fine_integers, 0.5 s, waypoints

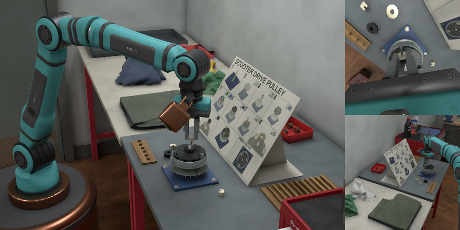R 768 -323 122, 0 0 -100, 100 -1 0, 17. Base. Camera 943 -1606 786, -16 89 -42, 98 17 -1
76849,-32298,12206,22295,22129,-34,1711,0,0,0

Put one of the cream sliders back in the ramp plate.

76796,-32179,11273,22304,22127,-34,0,9,23,0
